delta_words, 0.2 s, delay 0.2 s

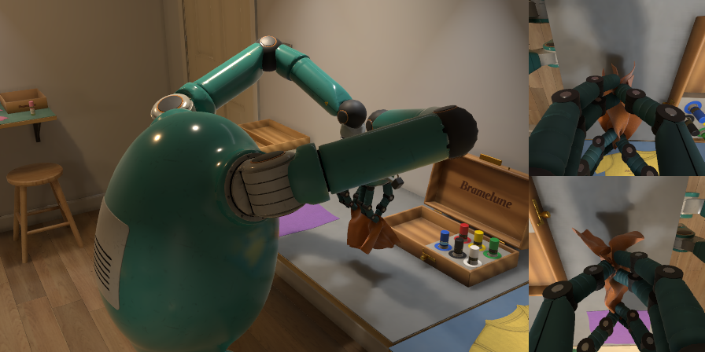R 255 623 1272, -2 100 6, -86 1 -51, 0, tips 0 -11 146, 12 4 146, -12 3 147. L 213 625 1347, 3 100 -4, 86 -1 51, 0, tips 0 7 146, 12 -5 147, -12 -3 148. Base. Camera 796, -1 37 93, 100 2 0

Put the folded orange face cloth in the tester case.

R right 4 down 3 away 4 tipaway 0t500527484i500481490m500478487 L right 4 down 3 away 4 tipaway 0t500486493i500511495m500512494 B586528498
